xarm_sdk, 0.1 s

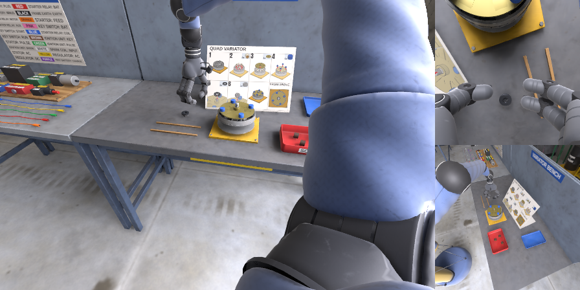R 751 -525 102, -2 2 -100, -24 97 3, 45, tips 0 -34 159, 15 33 160, -15 33 160. Base. Head -43 39. Camera 118 -65 482, 57 -53 -63, -68 -73 0
arm.set_servo_cartesian([751.0, -524.8, 101.7, 178.4, -0.8, -166.2])
arm.set_gripper_position(250)
arm.move_thumb(0.0, -34.2, 158.6)
arm.move_index(15.2, 33.0, 159.9)
arm.move_middle(-15.2, 33.0, 160.1)
base.move(0.0, 0.0, 0.0)
head.move(-42.9, 38.8)

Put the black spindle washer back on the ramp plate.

arm.set_servo_cartesian([795.2, -514.9, 79.9, 179.7, 0.0, -166.2])
arm.set_gripper_position(249)
arm.move_thumb(0.0, -34.0, 158.5)
arm.move_index(15.2, 33.8, 160.2)
arm.move_middle(-15.2, 32.3, 159.9)
